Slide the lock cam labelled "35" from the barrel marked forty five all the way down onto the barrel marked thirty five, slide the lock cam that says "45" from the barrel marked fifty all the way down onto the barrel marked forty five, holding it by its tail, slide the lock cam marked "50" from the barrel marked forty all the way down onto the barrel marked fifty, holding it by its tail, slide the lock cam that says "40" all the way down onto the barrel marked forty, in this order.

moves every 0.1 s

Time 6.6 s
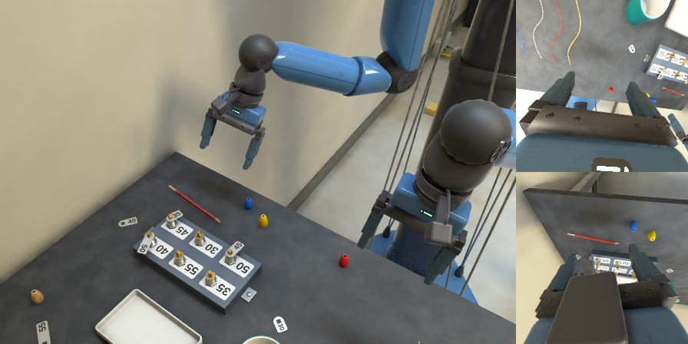C543 R479653435470593482589521460094e571620467 L549633352480598494415485550094e623606395

hold
R500499500 L500501500
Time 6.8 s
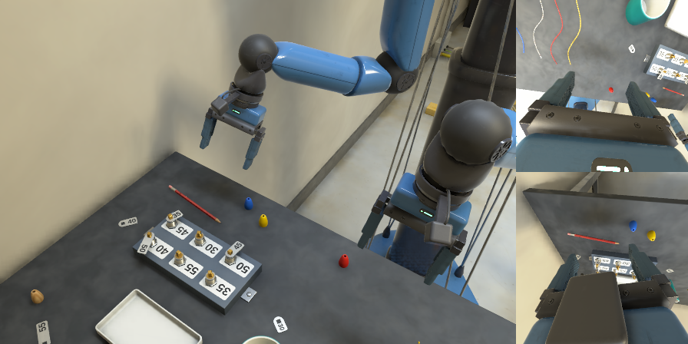C543 R479653435470593482589521460094e571620467 L549633352480598494415485550094e623606395

Re498506499 L500505500e500505500
R500499500e496512499 L500510500e500511500
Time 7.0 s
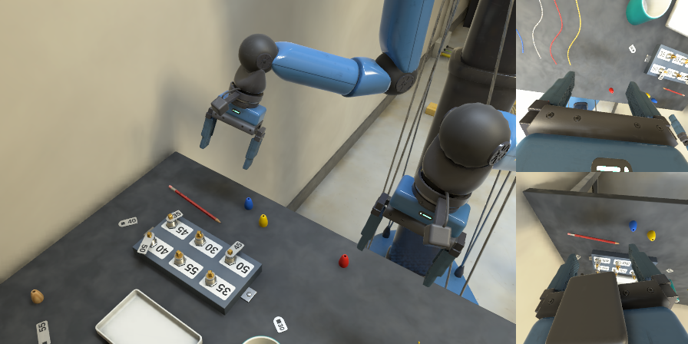C543 R480653435470593482589521460094e571621467 L549635352480598494415485550094e623607395

Re495515499 L500513500e500515500
Re494516498 L500514500e500515500
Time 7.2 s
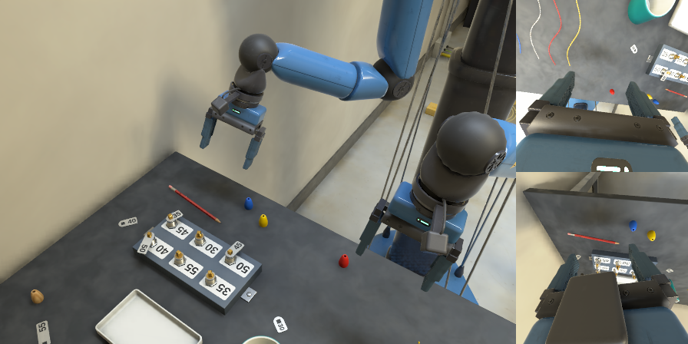C543 R479653435469593482589521460094e570624466 L549638352480598494415485550094e623610395

Re494516498 L500514500e500515500
R500500500e495513499 L500512500e500513500
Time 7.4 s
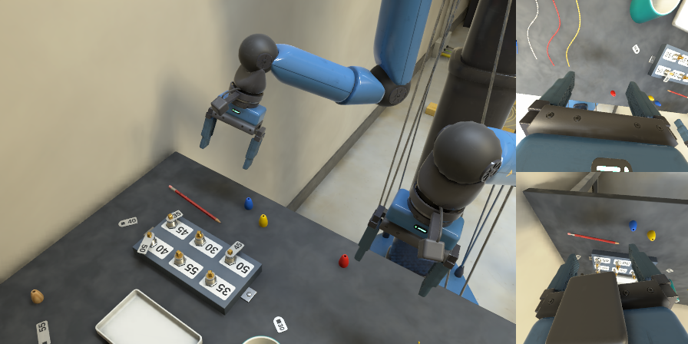C543 R479653435470593482589521460094e569628466 L549640352480598494415485550094e623614395

R500500500e497509499 L500508501e500509500
L500504501
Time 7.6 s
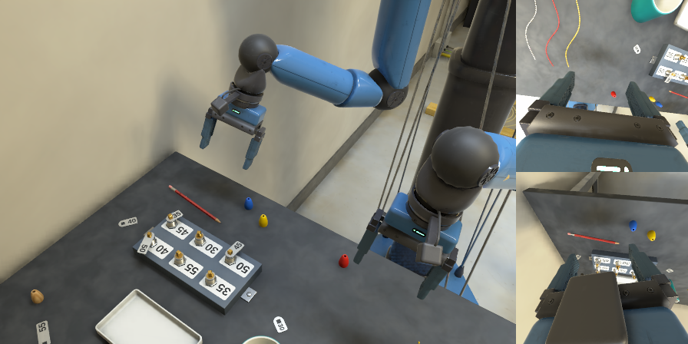C543 R479653434470593482589521460094e568630466 L549643352480598494415485550094e623616395

hold
hold
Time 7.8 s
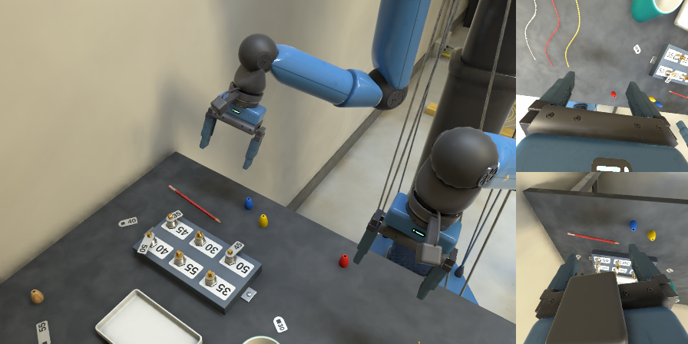C543 R479653434470593482589521460094e568630466 L549643352480598494415485550094e623616395

hold
R496503496501502498460
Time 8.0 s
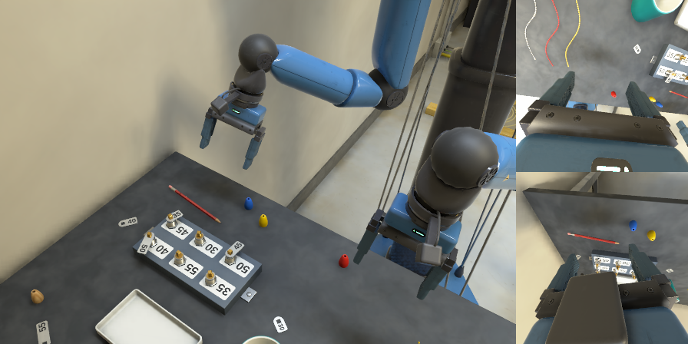C543 R479654434470594482589521460094e568630466 L549643352480598494415485550094e623616395

R491505491501505496460
R485508485502509494460
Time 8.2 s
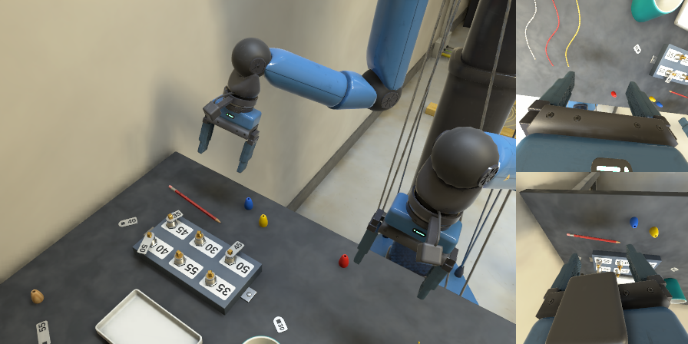C543 R478654433472594484588519457086e564630465 L549643352480598494415485550094e623616395

R480510480503512493460
R477511477503513492465
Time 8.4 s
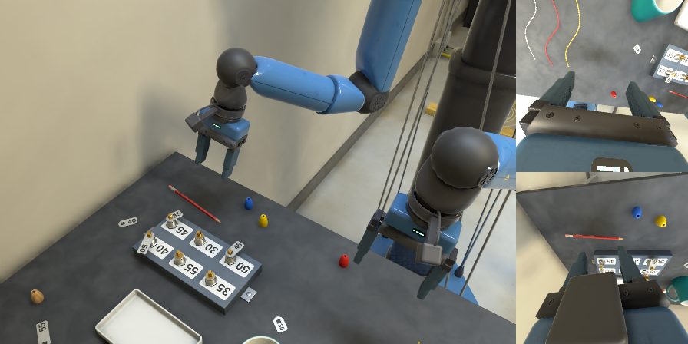C543 R472658427477597489584514448054e557629462 L549643352480598494415485550094e623616395

R477511477503513491500
R478511477503513491500
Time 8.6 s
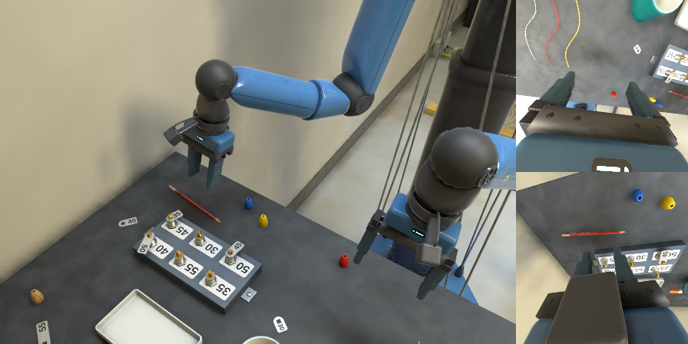C543 R467660421483598494579510439036e548628457 L548643352480598494415485550094e623616395

R478511476503513491500
R478510476503513491500
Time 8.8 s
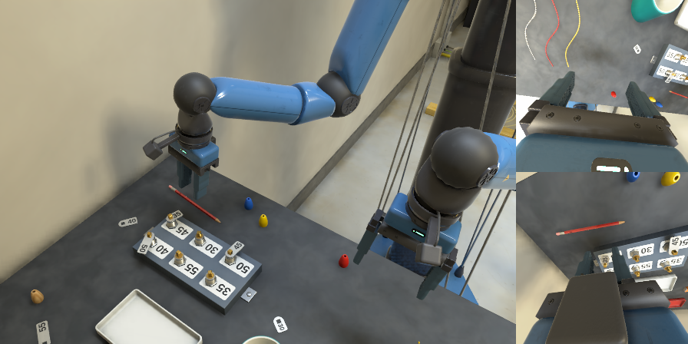C543 R462663416490599498573506432036e539625453 L549643352480598494415485550094e623616395

R479511478503513492500
R485516485502509494500
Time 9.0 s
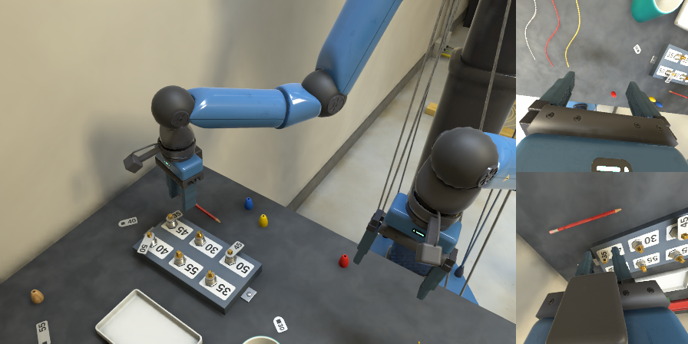C543 R457666411496600501566503425036e531622448 L549643352480598494415485550094e623616395

R492519491501505497500
R496518497500502499500
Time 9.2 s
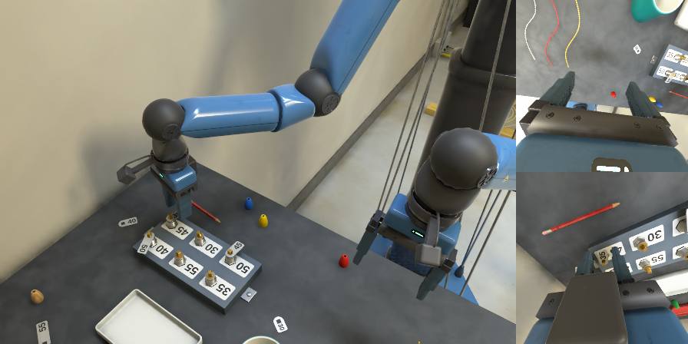C543 R456671410498600502564502424036e528620446 L548643352480598494415485550094e623616395

R499515500
R501508501
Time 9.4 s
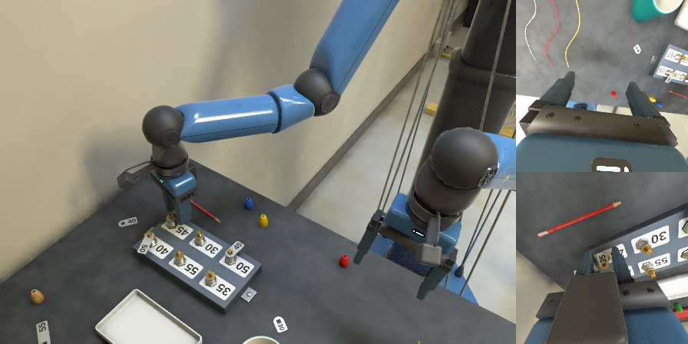C543 R456674410499600502564502424036e527620445 L549643352480598494415485550094e623616395

hold
R500500500
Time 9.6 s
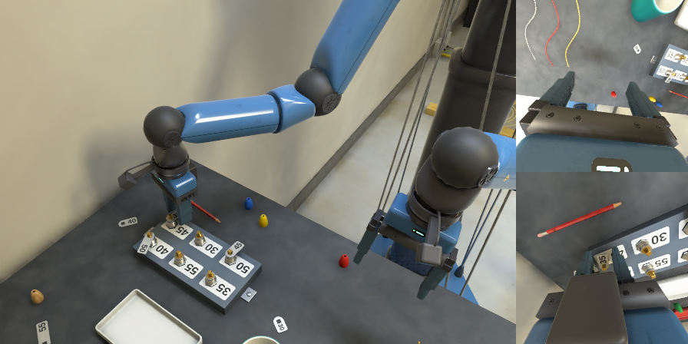C543 R456674410498600501564502424036e527620446 L549643352480598494415485550094e623616395

hold
R500500500500500500464
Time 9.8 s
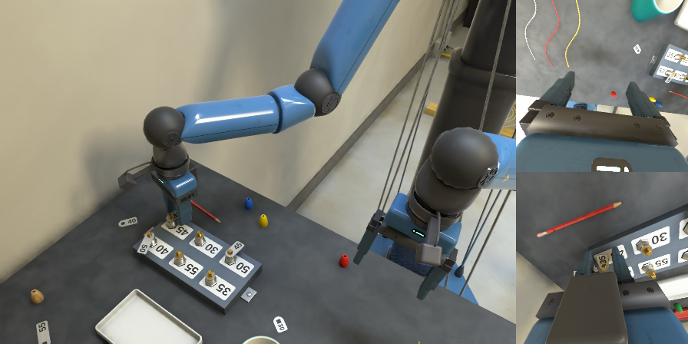C543 R456674410498600501564502424036e527620446 L549643352480598494415485550094e623616395

hold
hold
hold
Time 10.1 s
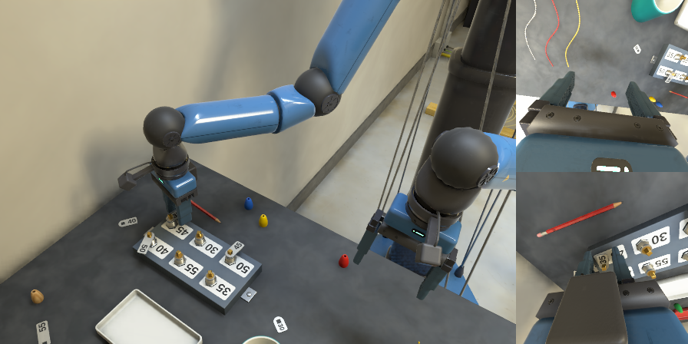C543 R456674410498600501564502424031e527620446 L549643352480598494415485550094e623616395

hold
hold
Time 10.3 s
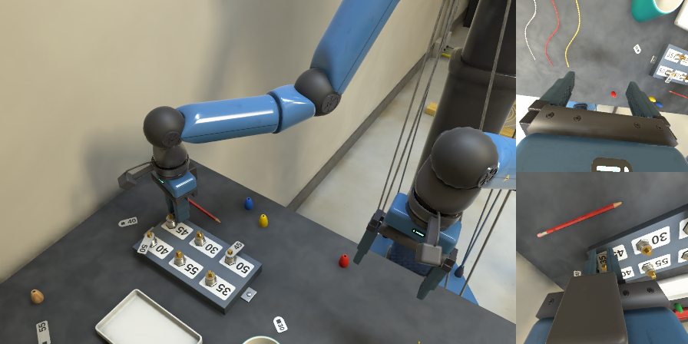C543 R456674410498600501564502424018e527620446 L549643352480598494415485550094e623616395

hold
R500498500
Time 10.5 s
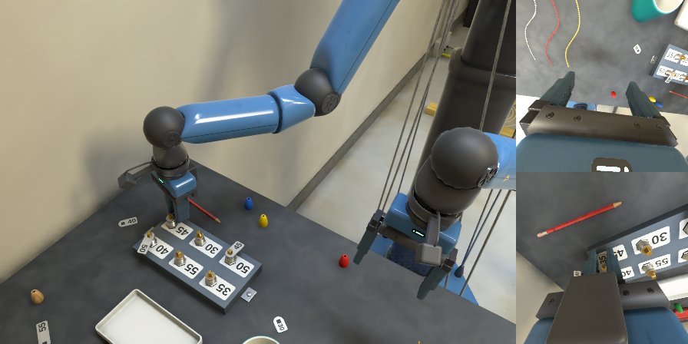C543 R456674410498600501564502424018e527620446 L549643352480598494415485550094e623616395

R500495500499500500500
R500490500
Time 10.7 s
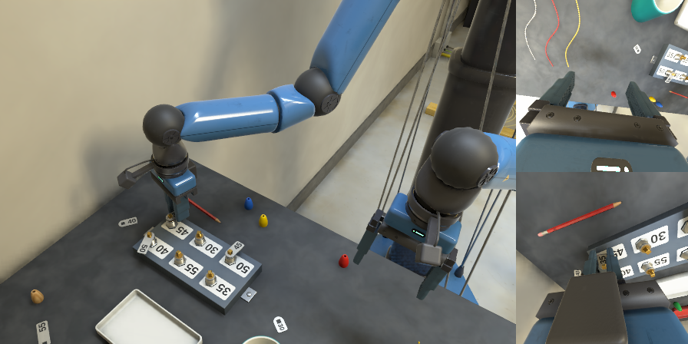C543 R455672410498600501564502424018e527620446 L549643352480598494415485550094e623616395

R501486500499499500500
R502483497500494500500
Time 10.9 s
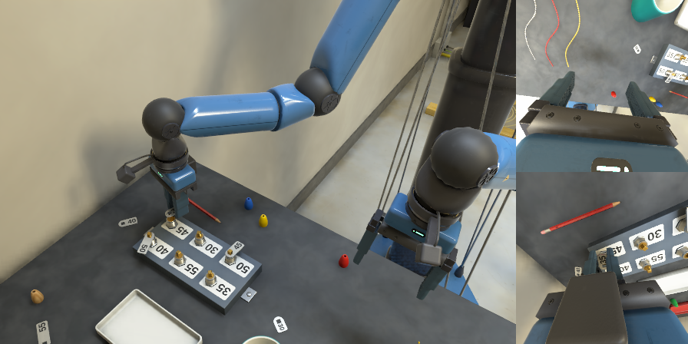C543 R456669410498600500566501425018e527620446 L549643352480598494415485550094e623616395

R503483494500488500500
R504489489501480500500
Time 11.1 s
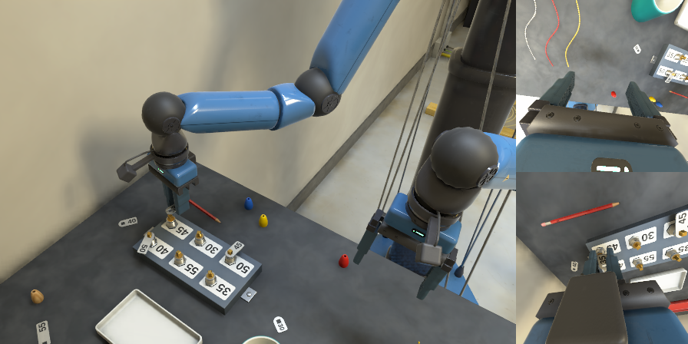C543 R456665408498600500574502433018e527620445 L549643352480598494415485550094e623616395

R505497486501473500500
R505500485500471500500
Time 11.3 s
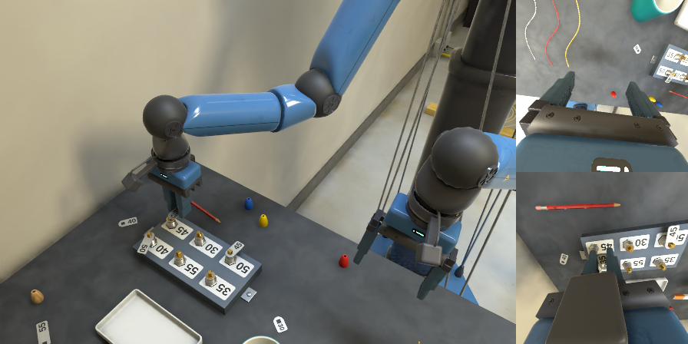C543 R458665405498600501587502451018e527619444 L549643352480598494415485550094e623616395

R505500485500471500500
R506499484500471500500
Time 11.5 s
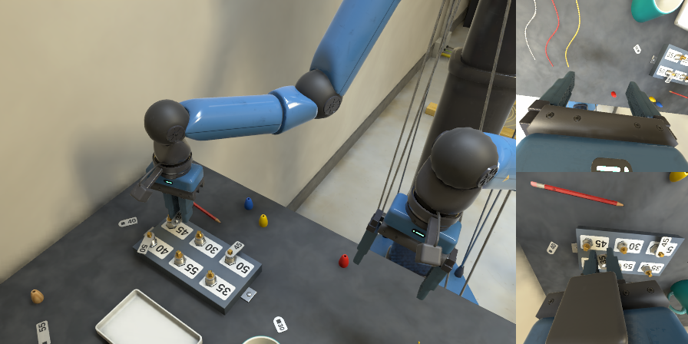C543 R459665401498600501596502472018e527619442 L549643352480598494415485550094e623616395

R506499485500471500500
R506499485500470500500
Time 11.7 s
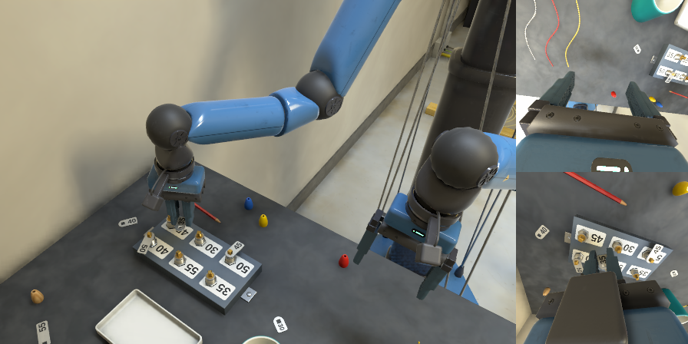C543 R460665398498600500600502495018e528619441 L549643352480598494415485550094e623616395

R506500485500470500500
R506500485500471500500
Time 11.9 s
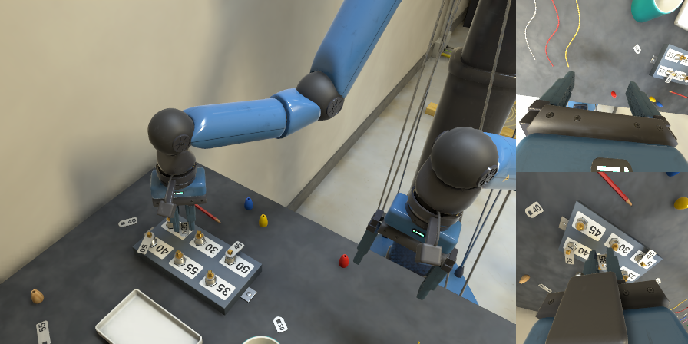C543 R461665394498600500598502518018e528618440 L549643352480598494415485550094e623616395

R506500485500471500500
R506499485500471500500
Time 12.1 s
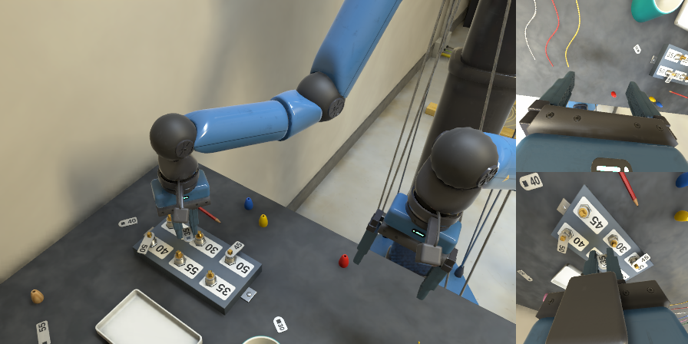C543 R463665391498600499592502540018e528618438 L549643352480598494415485550094e623616395

R506499484500471500500
R505500485500470500500
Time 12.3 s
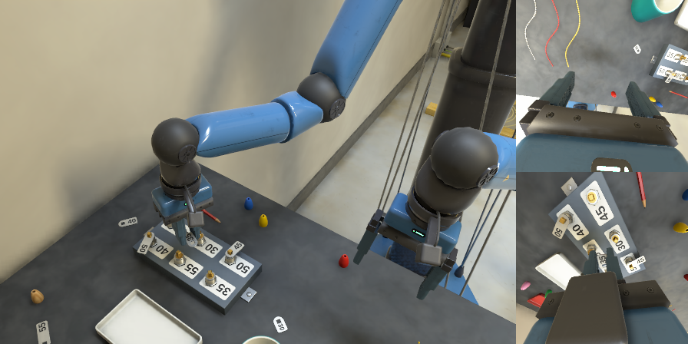C543 R464665387498600499580502560018e528617437 L549643352480598494415485550094e623616395

R506500485500470500500
R506499485500471500500
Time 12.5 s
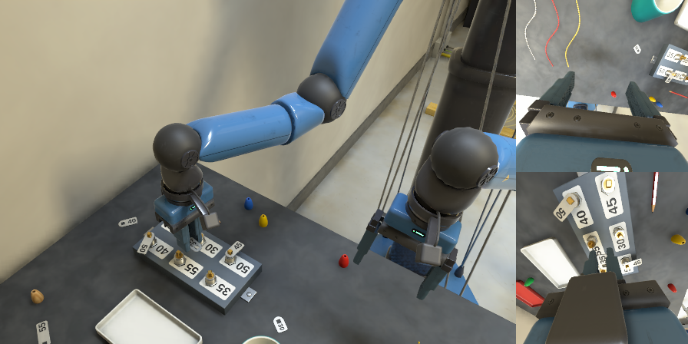C543 R465665384498600499564502577018e528617435 L549643352480598494415485550094e623616395

R506499485500471501500
R506499484500471501500
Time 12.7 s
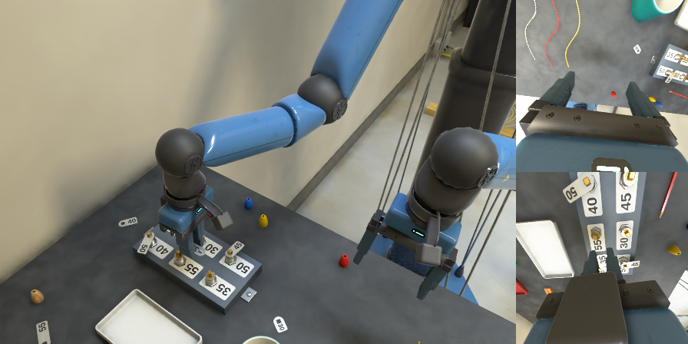C543 R467665380497600498545503589018e528616434 L549643352480598494415485550094e623616395

R506499485501471500500
R506499485501470500500
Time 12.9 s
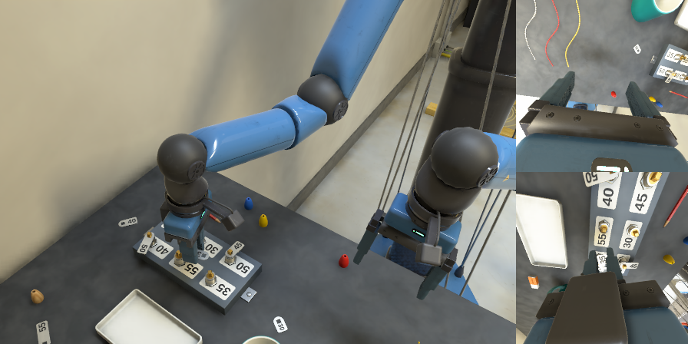C543 R468665377498600499524502597018e528615432 L549643352480598494415485550094e623616395

R506500485500471500500
R505502486500473500500
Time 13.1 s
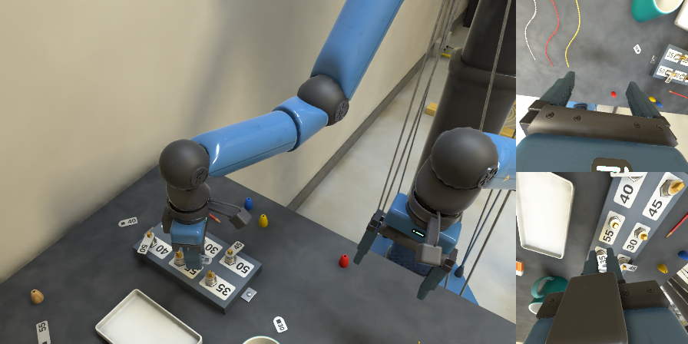C543 R469665374498600498502502600018e528615430 L549643352480598494415485550094e623616395

R504504488500476500500
R503508493500486500500
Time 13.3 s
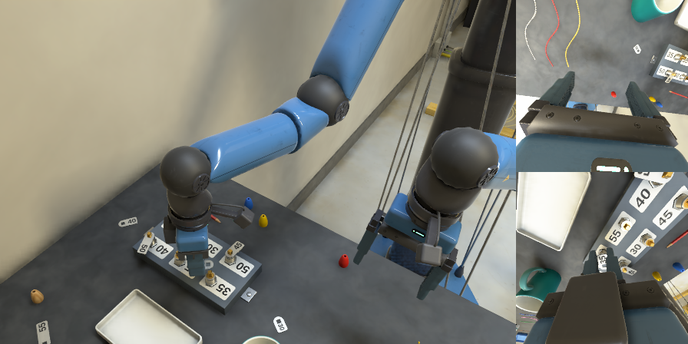C543 R470666372498600498488501599018e528614428 L549643352480598494415485550094e623616395

R502511498500495500500
R501508500
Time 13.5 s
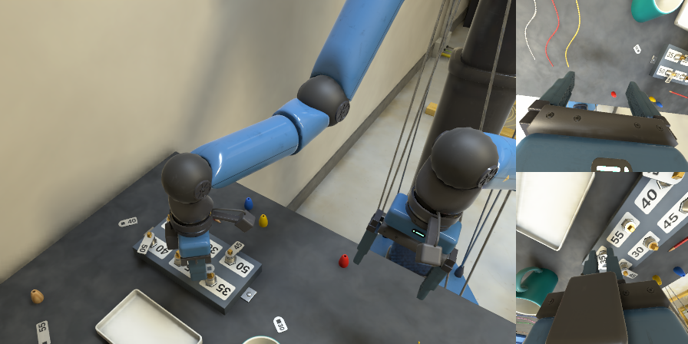C543 R470669371498600499483501599018e528614428 L549643352480598494415485550094e623616395

hold
R500500500
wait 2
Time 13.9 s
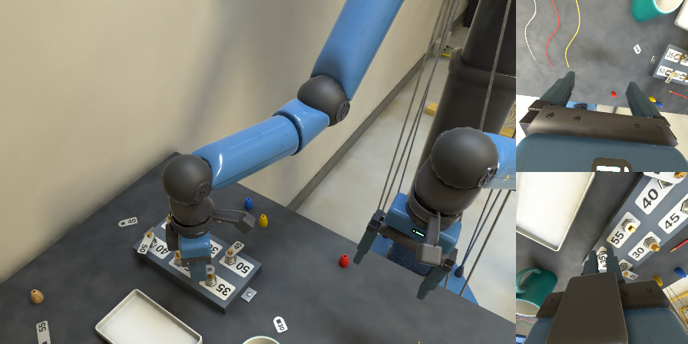C543 R470669371498600498483501599018e528614428 L549643352480598494415485550094e623616395

R500501500
R500503500
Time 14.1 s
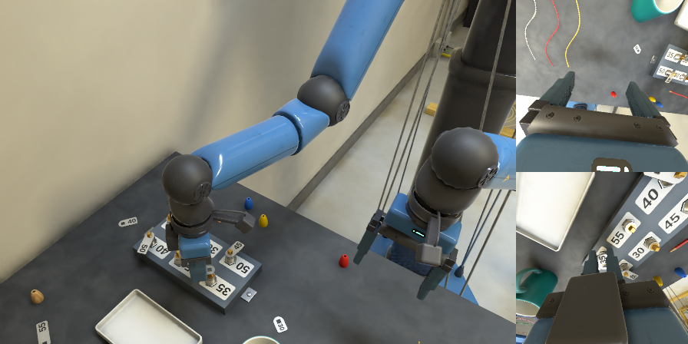C543 R470670371498600498483501599018e528614428 L549643352480598494415485550094e623616395

R500503500
R501503500
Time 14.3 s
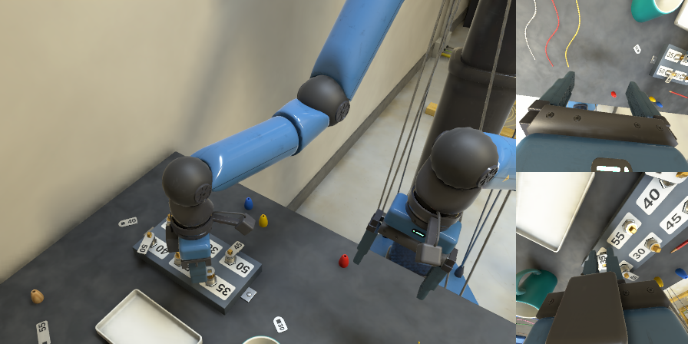C543 R470670371498600498483501599018e528614428 L549643352480598494415485550094e623616395

R501504500
R500506500
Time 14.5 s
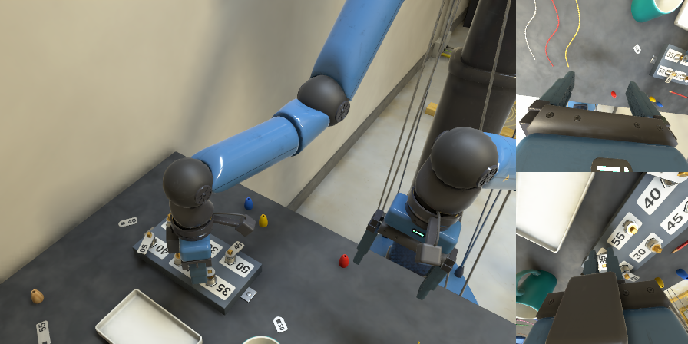C543 R470671371498600498483501599018e528614428 L549643352480598494415485550094e623616395

R500507500
R500506500
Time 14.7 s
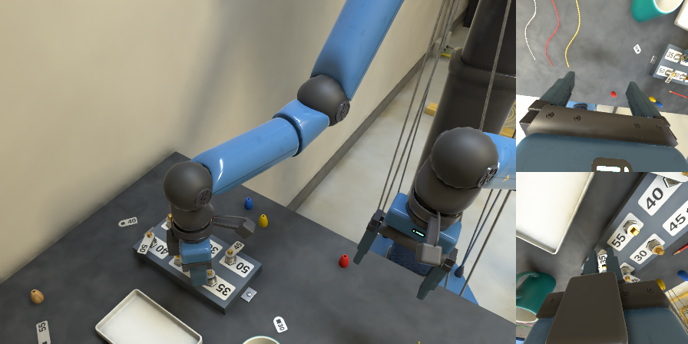C543 R470673371498600498483501599018e528614428 L549643352480598494415485550094e623616395

hold
hold
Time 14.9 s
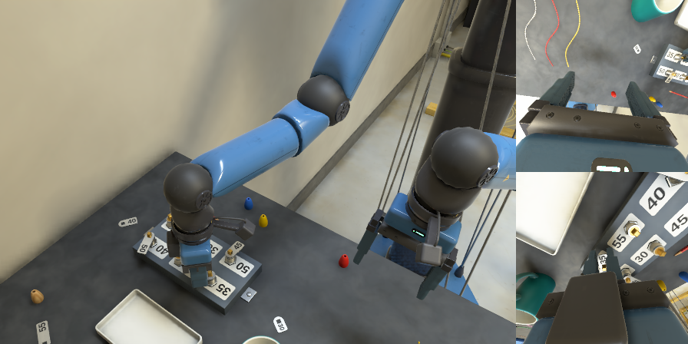C543 R470674371498600498483501599018e528614428 L549643352480598494415485550094e623616395

R500500500500500500518
hold
hold
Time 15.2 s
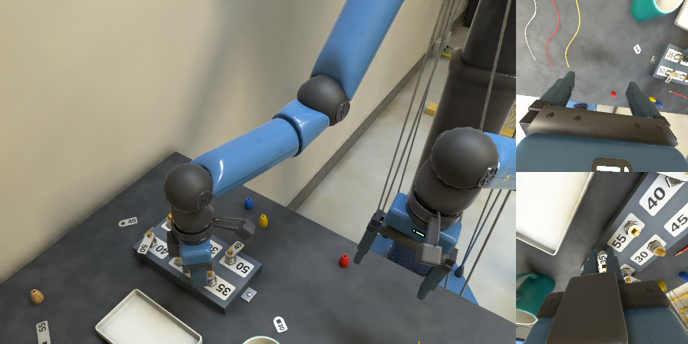C543 R470674371498600498483501599018e528614428 L549643352480598494415485550094e623616395

hold
hold
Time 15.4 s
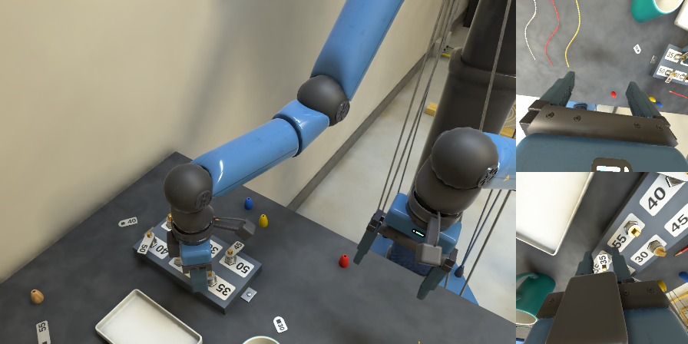C543 R470674371498600498483501599036e528614428 L549643352480598494415485550094e623616395

hold
R501498500
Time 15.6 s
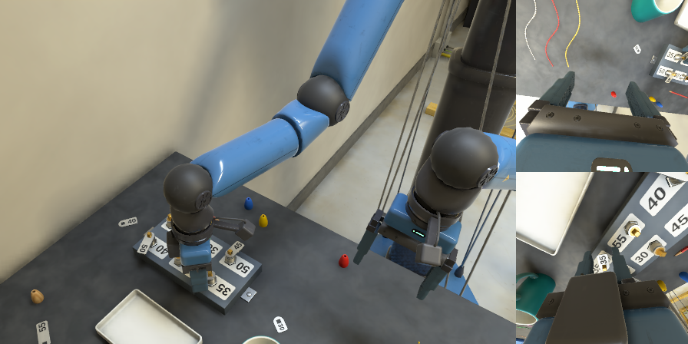C543 R470674371498600498483501599036e528614428 L549643352480598494415485550094e623616395

R501491501
R501483501500499500500
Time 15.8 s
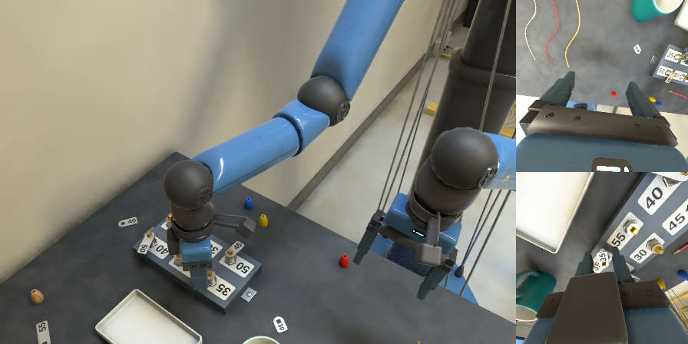C543 R470671371498600498483501599036e528614428 L549643352480598494415485550094e623616395

R504481505500495501500
R508483509500490501500
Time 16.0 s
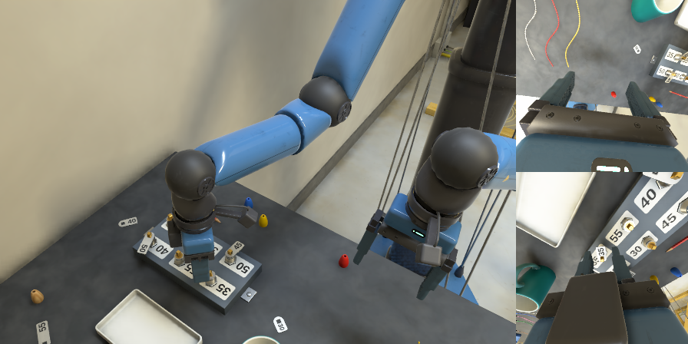C543 R472667372497600498478501598036e529615429 L548643352480598494415485550094e623616395

R511490512500486502500
R513497513500484502500
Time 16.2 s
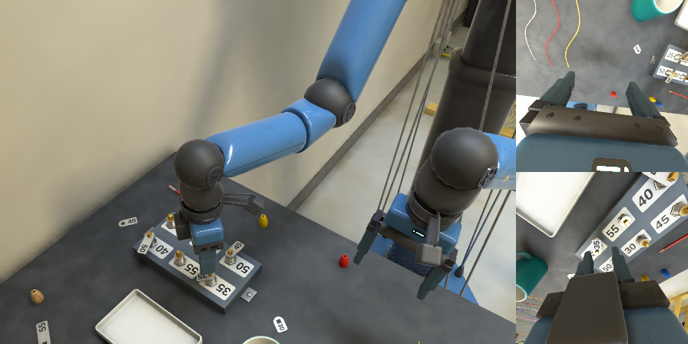C543 R474665375496600497467501594036e532617432 L549643352480598494415485550094e623616395

R514500514500483502500
R513500514500483503500
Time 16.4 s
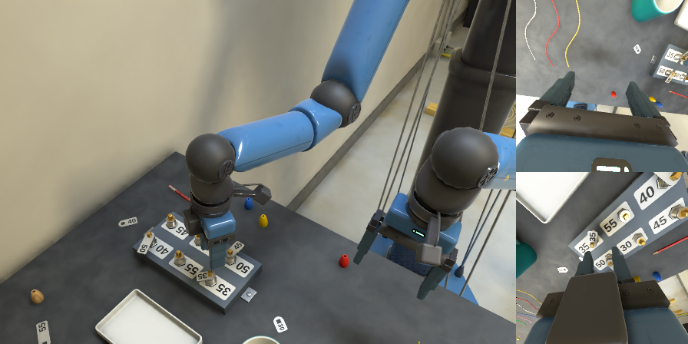C543 R477665378494600497454501589036e535620435 L549643352480598494415485550094e623616395

R513500514500483503500
R514499514500483502500
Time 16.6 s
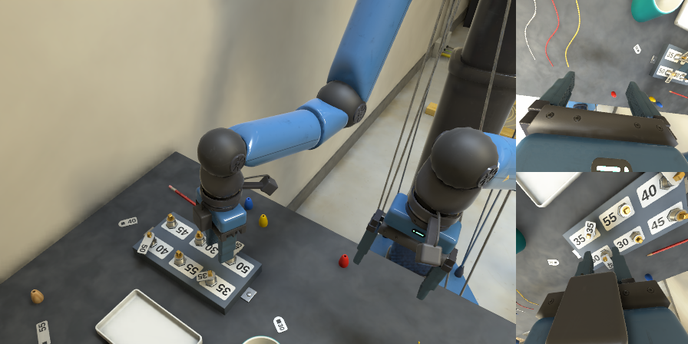C543 R480665381493600496443499582036e539622439 L549643352480598494415485550094e623616395

R514499514500483502500
R513500514500483502500
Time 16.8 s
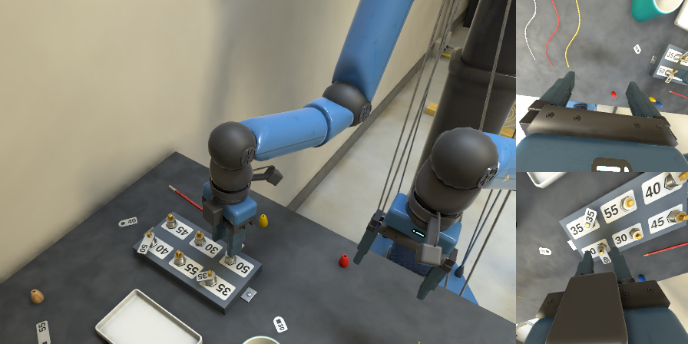C543 R483665384492599494432498574036e542624442 L549643352480598494415485550094e623616395

R513501514500483502500
R512502513500485502500
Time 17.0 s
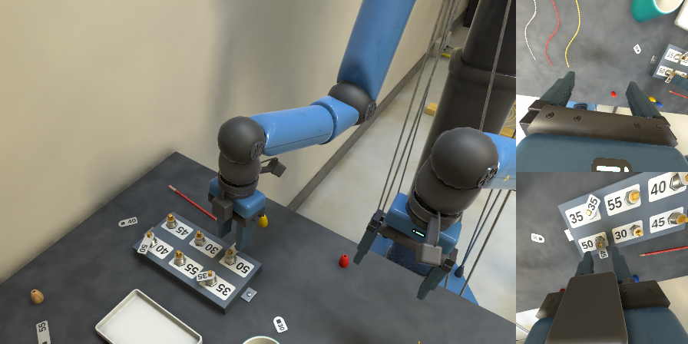C543 R486665387491599493423497564036e546626446 L549643352480598494415485550094e623616395

R508510508500490502500
R503518503500494501500
